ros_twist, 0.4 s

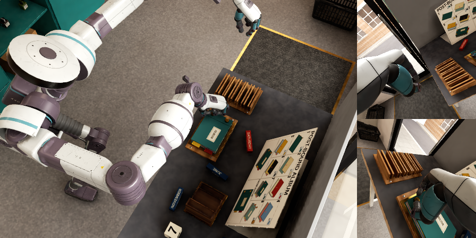R 761 160 907, 0 -2 -100, 93 38 -1, 9, tips 24 38 133, 26 79 135, 8 54 92. L 819 476 1123, -1 -1 -100, -97 26 0, 2, tips 21 -41 153, 24 -74 155, 9 -54 92. Base. Camera 845 -683 2372, -14 47 -87, 97 25 -1

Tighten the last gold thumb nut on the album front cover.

right_twist: {linear: {x: 0.003, y: 0.006, z: -0.001}, angular: {x: -0.01, y: 0.00, z: 1.37}}
right_gripper: {position: 0.009}
right_thumb: {thumb_x: 0.000, thumb_y: 0.000, thumb_z: 0.000}
right_index: {index_x: 0.000, index_y: 0.000, index_z: 0.000}
right_middle: {middle_x: 0.000, middle_y: 0.000, middle_z: 0.003}
left_twist: {linear: {x: 0.000, y: 0.000, z: 0.000}, angular: {x: 0.00, y: 0.00, z: 0.00}}
left_gripper: {position: 0.002}
left_thumb: {thumb_x: 0.000, thumb_y: 0.000, thumb_z: 0.000}
left_index: {index_x: 0.000, index_y: 0.000, index_z: 0.000}
left_middle: {middle_x: 0.000, middle_y: 0.000, middle_z: 0.000}
cmd_vel: {linear: {x: 0.000, y: 0.000}, angular: {z: 0.000}}
